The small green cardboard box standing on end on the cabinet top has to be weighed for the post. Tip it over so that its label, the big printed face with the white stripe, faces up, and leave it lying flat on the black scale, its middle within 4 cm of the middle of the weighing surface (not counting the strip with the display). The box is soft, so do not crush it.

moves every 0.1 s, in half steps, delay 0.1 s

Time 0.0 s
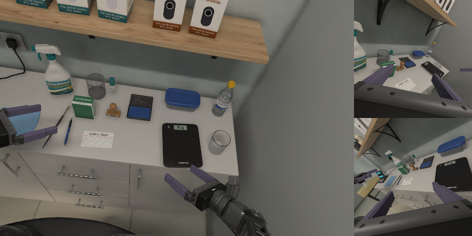C553 R535688335438540568578541547110e541600243 L425676369573533559566486426110e379593270

hold
L502510512498496502500
L508528533493488507500
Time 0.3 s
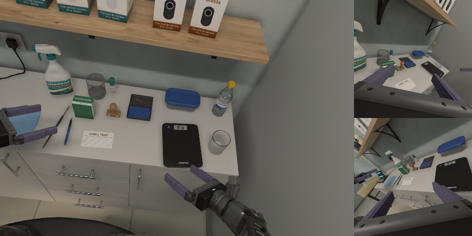C553 R535688335438540568578541547110e541600243 L425676369573534559566486426110e379593270

L513542554486482512500
L515548567482478514500
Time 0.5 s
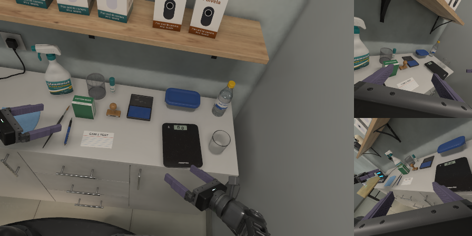C553 R535688335438540568578541547110e541600243 L426680374569538562571486431110e379593273

L516550573482476514500
L518548577480474515500
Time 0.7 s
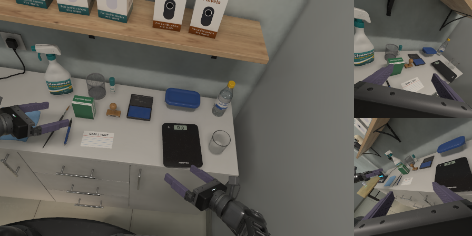C553 R535688335438540568578541547110e541600243 L428685382561546564577485438110e379593279

L518542575479472517500
L519536571479472517500
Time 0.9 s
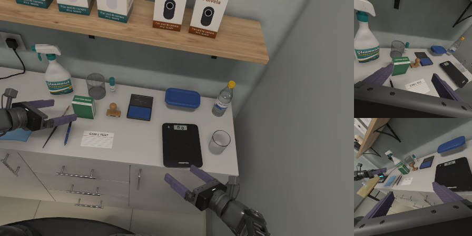C553 R535688335438540568578541547110e541600243 L431691391552555566583485447110e380593287

L519532567478474515500
L518528563476476515500
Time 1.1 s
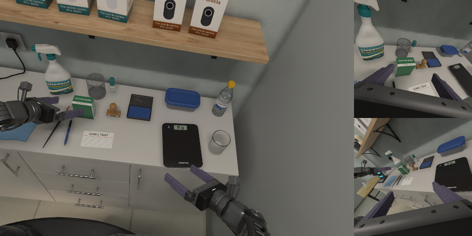C553 R535688335438540568578541547110e541600243 L433695399542563566589486456110e383594294

L516524559476476515500
R498498498 L513520554478474515500
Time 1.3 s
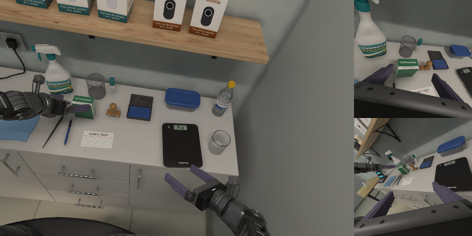C553 R535688335438540568578541547110e541600243 L435699406533571562593488466110e386596302

L510516546476476517500
L507516537476478517500e539524556
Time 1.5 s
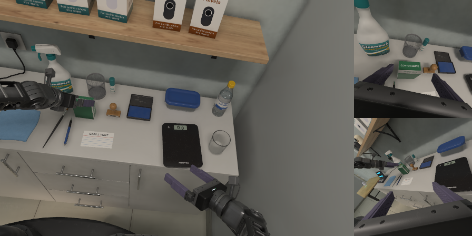C553 R535688335438540568578541547110e541600243 L437701411522578558596491475110e389598309

L504516527478480513500e540522548
L504514517480482511500
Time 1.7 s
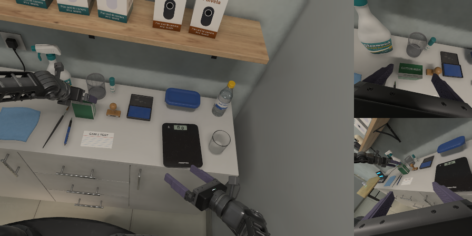C553 R535688335438540568578541547110e541600243 L438703415513585552599494484110e393601315

L497510508483486510500
L496508501487492508500
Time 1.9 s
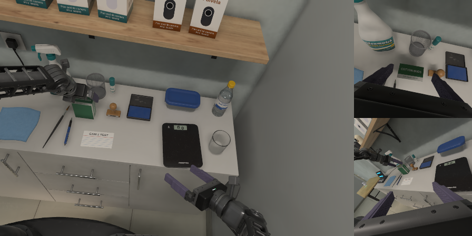C553 R535688335438540568578541547110e541600243 L438705417507589546600497491110e397603320

L496504499493494505500
L498500498
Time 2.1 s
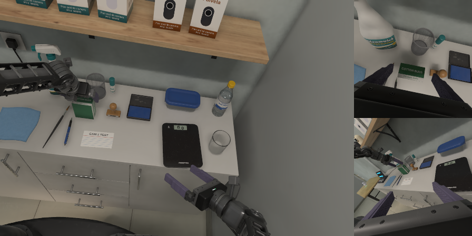C553 R535688335438540568578541547110e541600243 L438706417503591542600500493110e399605322

hold
hold
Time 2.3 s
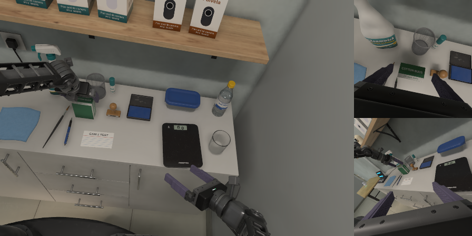C553 R535688335438540568578541547110e541600243 L438706417502591541600500495110e400605323

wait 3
L496498497
hold
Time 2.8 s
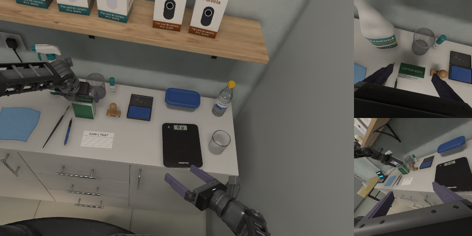C553 R535688335438540568578541547110e541600243 L438706417502591542600500494110e400605323

hold
L498500498500500500490
L496516501
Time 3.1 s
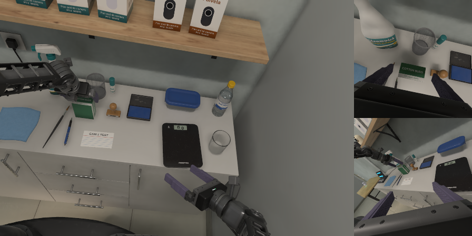C553 R535688335438540568578541547110e541600243 L437706417502591542600500494110e399605322

L493536505500500500483
L495540509
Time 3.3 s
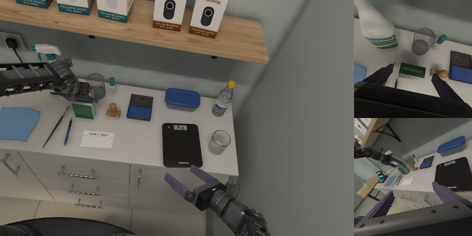C553 R535688335438540568578541547110e541600243 L437707417502591542600500494106e400606323

L496536514500500500488
L498530512
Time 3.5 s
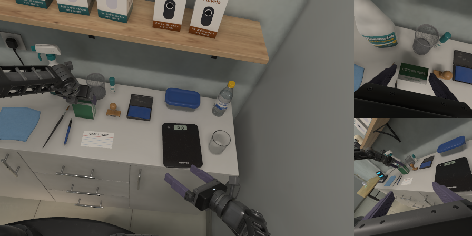C553 R535688335438540568578541547110e541600243 L437712418502591541600500494093e400608325

L499524508
L499512504
